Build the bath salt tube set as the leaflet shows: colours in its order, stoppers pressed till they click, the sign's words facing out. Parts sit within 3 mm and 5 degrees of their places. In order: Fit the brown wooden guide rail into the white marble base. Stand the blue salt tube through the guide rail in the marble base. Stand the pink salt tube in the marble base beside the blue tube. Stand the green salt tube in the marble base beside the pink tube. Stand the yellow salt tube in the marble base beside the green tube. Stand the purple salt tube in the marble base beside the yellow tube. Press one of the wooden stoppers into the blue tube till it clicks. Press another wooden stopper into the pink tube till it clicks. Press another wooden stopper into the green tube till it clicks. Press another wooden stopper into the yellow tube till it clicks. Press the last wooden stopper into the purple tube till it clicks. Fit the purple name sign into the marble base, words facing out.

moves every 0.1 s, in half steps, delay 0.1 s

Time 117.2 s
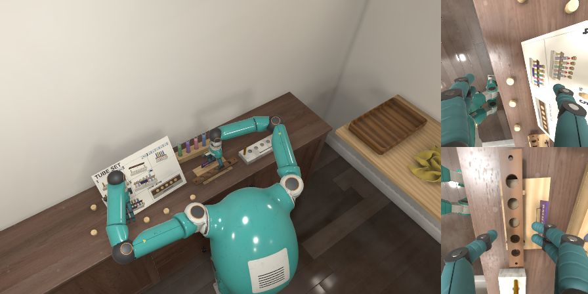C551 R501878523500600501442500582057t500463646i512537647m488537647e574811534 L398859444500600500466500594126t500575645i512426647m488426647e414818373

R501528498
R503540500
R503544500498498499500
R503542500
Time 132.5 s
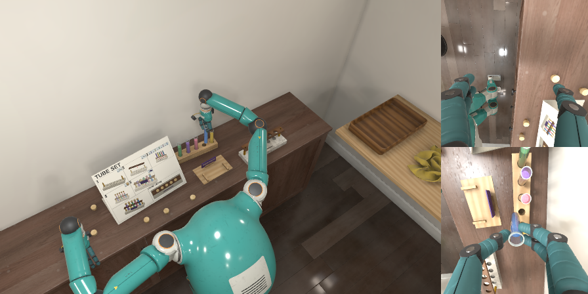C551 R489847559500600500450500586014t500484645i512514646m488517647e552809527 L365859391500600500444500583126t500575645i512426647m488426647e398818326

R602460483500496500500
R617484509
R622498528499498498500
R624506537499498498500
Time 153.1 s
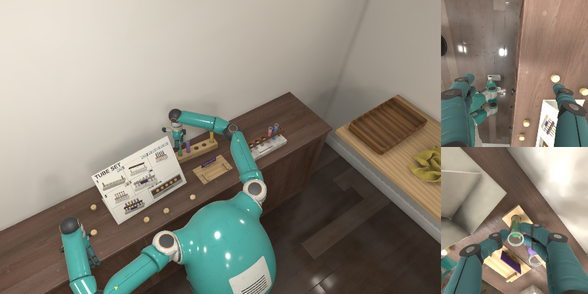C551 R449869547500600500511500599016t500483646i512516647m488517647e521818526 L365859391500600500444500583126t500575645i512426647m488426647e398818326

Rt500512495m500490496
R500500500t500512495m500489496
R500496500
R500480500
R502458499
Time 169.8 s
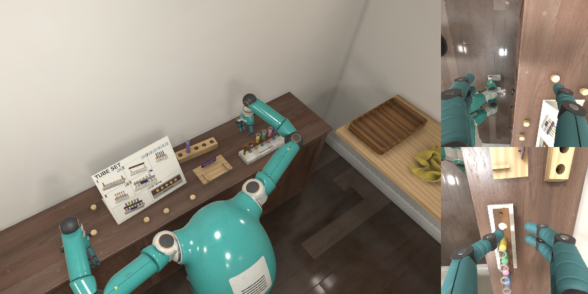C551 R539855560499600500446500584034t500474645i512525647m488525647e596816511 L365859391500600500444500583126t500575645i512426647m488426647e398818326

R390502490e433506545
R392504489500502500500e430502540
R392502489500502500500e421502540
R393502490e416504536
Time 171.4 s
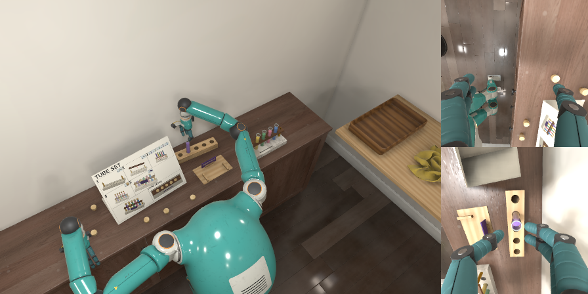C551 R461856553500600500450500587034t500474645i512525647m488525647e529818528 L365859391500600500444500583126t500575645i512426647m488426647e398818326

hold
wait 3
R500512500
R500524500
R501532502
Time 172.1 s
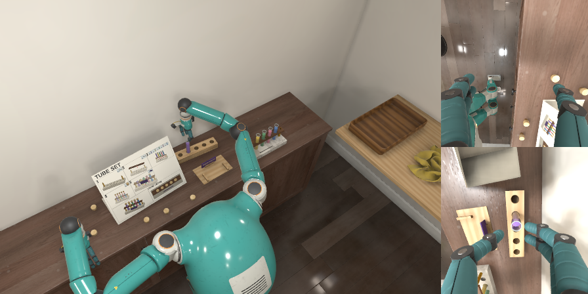C551 R461857553500600500450500586034t500474645i512525647m488525647e529818528 L365859391500600500444500583126t500575645i512426647m488426647e398818326

R500534503500502500500
R498534501
R499532498t500503501i500496500m500495500
R500528500t500504501i500495500m500494500
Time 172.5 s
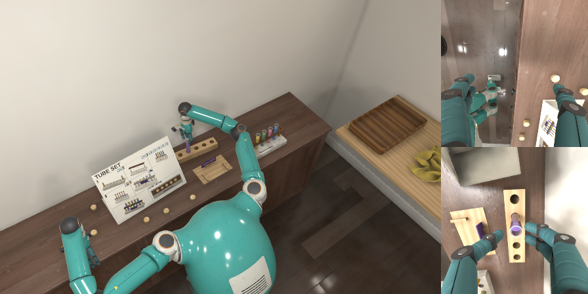C551 R461864554500600500450500587034t500474645i512525647m488525647e530822529 L365859391500600500444500583126t500575645i512426647m488426647e398818326

R501522502t500504500i500495500m500494500
R500512500t500506500i500495500m500494500
Rt500506500i500495500m500494500
Rt500505500i500495500m500494500
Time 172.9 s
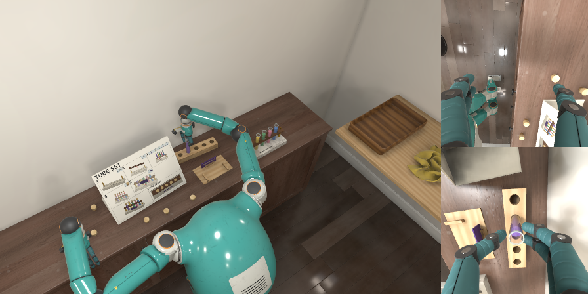C551 R461869554500600500450500587023t500479646i512519647m488518647e531824530 L365859391500600500444500583126t500575645i512426647m488426647e398818326

Rt500506500i500495500m500494500
Rt500502499i500499500m500498499
Rt500507497i500496498m500495497
Rt500512495i500493497m500491496
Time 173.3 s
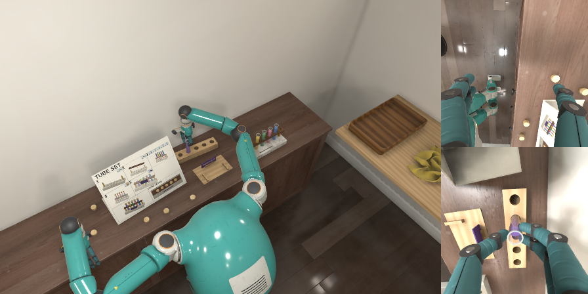C551 R461869554500600500450500587016t500482646i512516647m488515648e531824530 L365859391500600500444500583126t500575645i512426647m488426647e398818326

Rt500514494i500490496m500489496
hold
hold
R500486500
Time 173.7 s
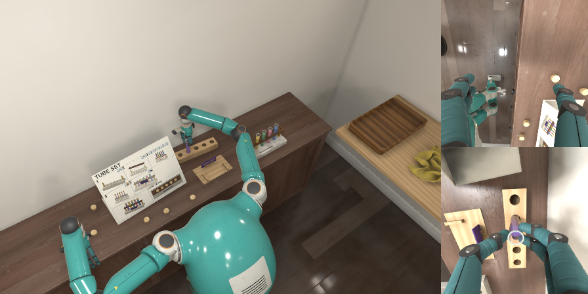C551 R461869554500600500450500587014t500484645i512516646m488514647e531824530 L365859391500600500444500583126t500575645i512426647m488426647e398818326

R500468500
R504442499
R516426500e504458492
R548436502
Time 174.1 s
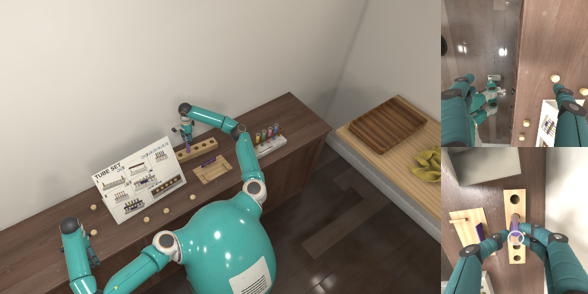C551 R462863554500600500450500587014t500484645i512516646m488514647e530821529 L365859391500600500444500583126t500575645i512426647m488426647e398818326

R582456502500498500500
R603470503
R609478503499498498500
R606480503499496498500
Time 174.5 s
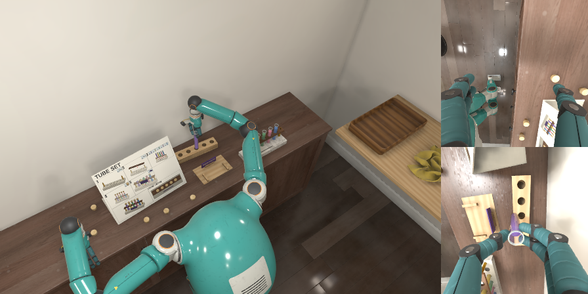C551 R477852554499600500450499586014t500484645i512516646m488514647e544816530 L365859391500600500444500583126t500575645i512426647m488426647e398818326

R603480502
R605480501e590490480
R606480503499498498500e589488473
R606480503
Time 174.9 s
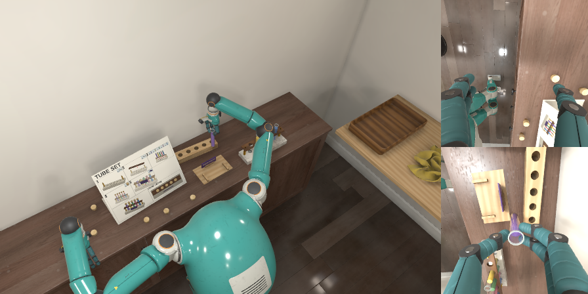C551 R500848554500600500448500586014t500484645i512516646m488514647e565815527 L365859391500600500444500583126t500575645i512426647m488426647e398818326

R606482503500498500500
R606480503500498500500
R605480501500498500500
R605480501499498498500
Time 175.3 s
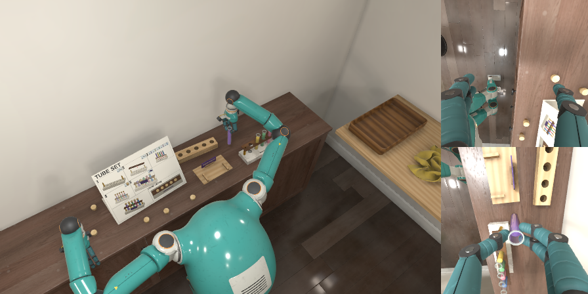C551 R523844555499600500447500585014t500484645i512516646m488514647e583814520 L365859391500600500444500583126t500575645i512426647m488426647e398818326

R603482503499498498500
R596492503500498500500
R582504502502498499500
R551518502
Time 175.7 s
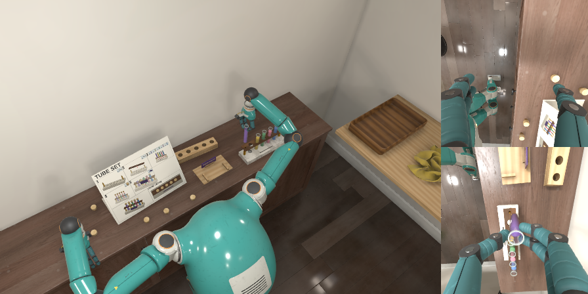C551 R545840555499600500445500584014t500484645i512516646m488514647e596814510 L365859391500600500444500583126t500575645i512426647m488426647e398818326

R520526502
R503518500
hold
R500500500
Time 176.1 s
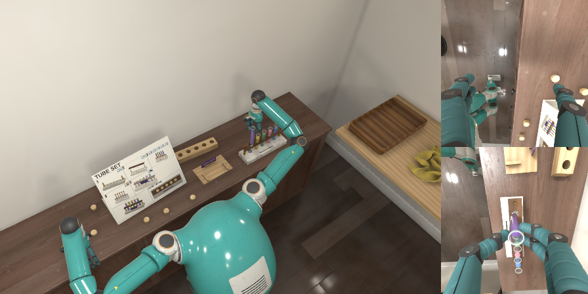C551 R552844555500600500445500583014t500484645i512516646m488514647e601814506 L365859391500600500444500583126t500575645i512426647m488426647e398818326

hold
hold
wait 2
R501508502500500503500
R502518506501500507500
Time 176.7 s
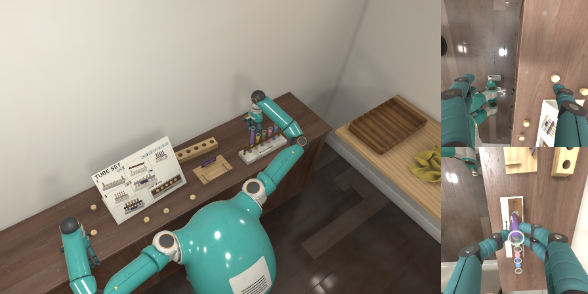C551 R552845555500600500445500583014t500484645i512516646m488514647e601814506 L365859391500600500444500583126t500575645i512426647m488426647e398818326

R504522505
R501524502t500512496i500489496
R500530500
R500538500
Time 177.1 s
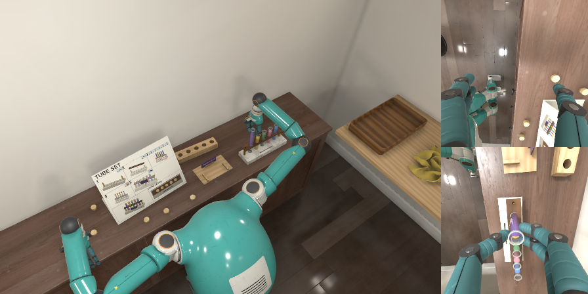C551 R553850556497600500445498583014t500484645i512516646m488514647e603814504 L365859391500600500444500583126t500575645i512426647m488426647e398818326

R500546500
R500550500
R500544500
R500532500
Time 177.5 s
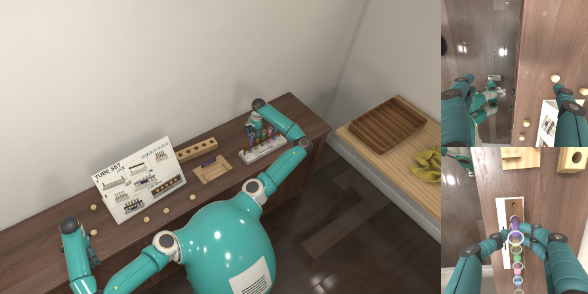C551 R553860556497600500445498583014t500484646i512515646m488514647e604814502 L365859391500600500444500583126t500575645i512426647m488426647e398818326

R500522500
R502520499
R500518500
R500514500
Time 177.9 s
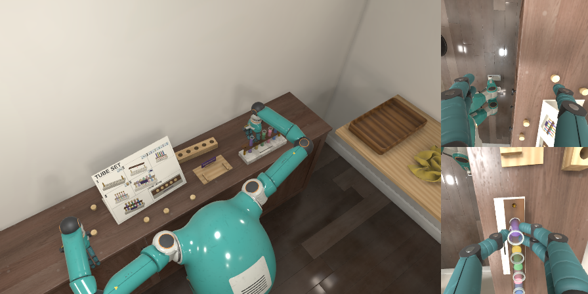C551 R553865556497600500445498583014t500484646i512515646m488514647e605814501 L365859391500600500444500583126t500575645i512426647m488426647e398818326

R500508500
hold
R500502500
hold
Rt500509496i500492497m500492497
R500500500t500503499i500497499m500497499
Rt500499500i500501500m500501500
Rt500498500i500502500m500502500
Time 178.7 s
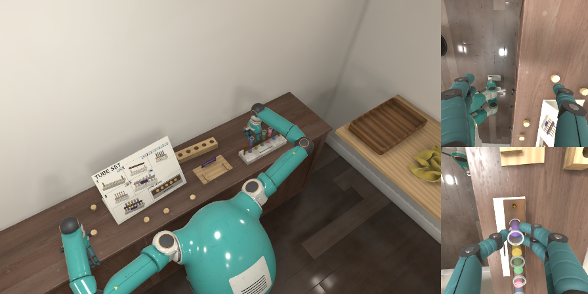C551 R553866556497600501445498583015t500483646i512516646m488514647e605814501 L365859391500600500444500583126t500575645i512426647m488426647e398818326

R500500500t500497500i500503500m500503500
Rt500496500i500504500m500504500
Rt500494500i500508500m500509500
Ri500506500m500507500
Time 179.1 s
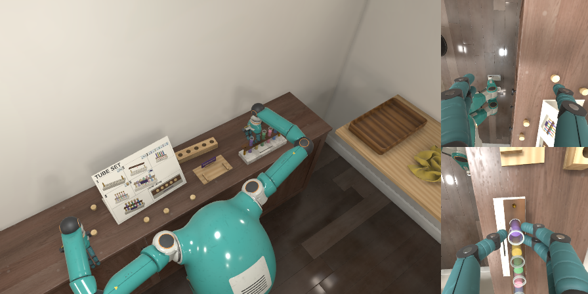C551 R553866556497600500445498583023t500479646i512520647m488518647e605814501 L365859391500600500444500583126t500575645i512426647m488426647e398818326

Rm500504500
R500496500t500497500i500503500m500503500
R499480498t500495500i500505500m500505500
R492462494i500504500
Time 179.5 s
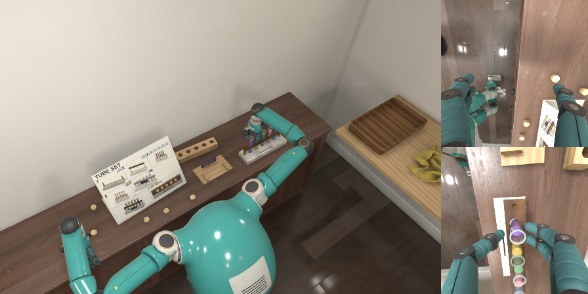C551 R553866556497600500445498583034t500474646i512526647m488525647e605814501 L365859391500600500444500583126t500575645i512426647m488426647e398818326

R471454477
R450460458
R428484438
R413510424499500498500
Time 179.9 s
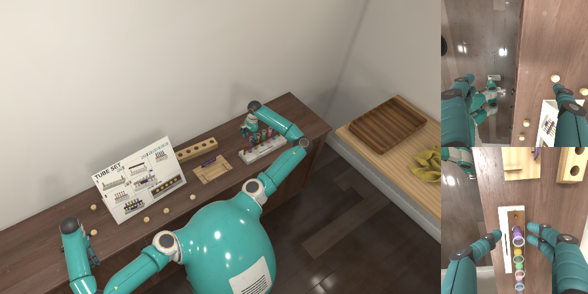C551 R545857550497600501445497584041t500470646i512529647m488529647e604814503 L365859391500600500444500583126t500575645i512426647m488426647e398818326

R405522417
R403524417
R404524419497500500500e449500545
R405524417e437500550
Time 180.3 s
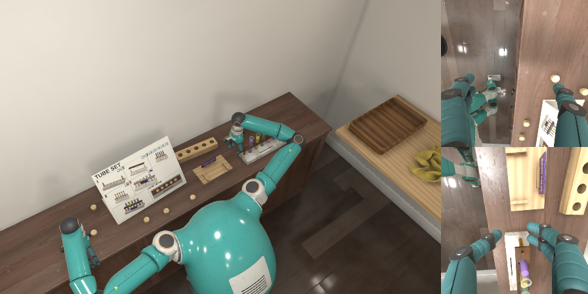C551 R524862532498600501445498583041t500470646i512529647m488529647e598815509 L365859391500600500444500583126t500575645i512426647m488426647e398818326

R404522416e425506554
R404526416e411508556
R404522419e397504552
R405522417497500500500e382504546
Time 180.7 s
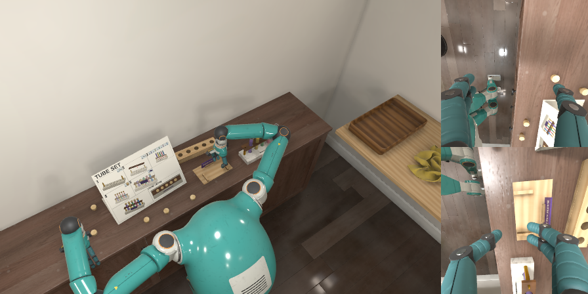C551 R504867514498600501445498583041t500470646i512529647m488529647e581816521 L365859391500600500444500583126t500575645i512426647m488426647e398818326

R405524417
R403524417
R404522419500500500500
R405522417
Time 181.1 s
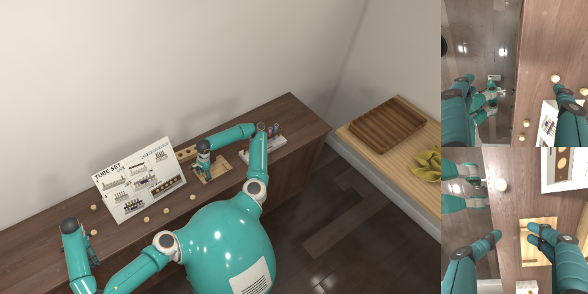C551 R483872496499600500445499583041t500470646i512529647m488529647e554817529 L365859391500600500444500583126t500575645i512426647m488426647e398818326

R404522416e365502487
R405524417497500500500e369502474
R404522419
R404522419
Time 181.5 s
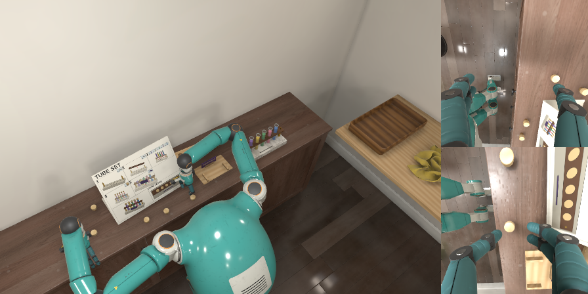C551 R462877478500600500445500583041t500470646i512529647m488529647e523818527 L365859391500600500444500583126t500575645i512426647m488426647e398818326

R409522422
R419520427
R436514444
R455510462500500500500
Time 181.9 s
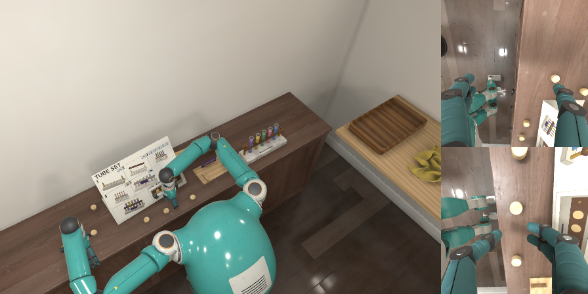C551 R443881462500600500445500583041t500470646i512529647m488529647e499821515 L365859391500600500444500583126t500575645i512426647m488426647e398818326

R477506482
hold
hold
hold
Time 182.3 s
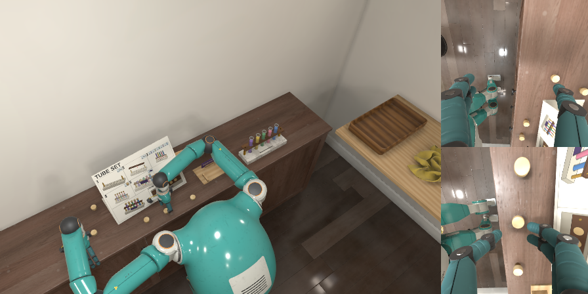C551 R439882459500600500445500583041t500470646i512529647m488529647e492822510 L365859391500600500444500583126t500575645i512426647m488426647e398818326

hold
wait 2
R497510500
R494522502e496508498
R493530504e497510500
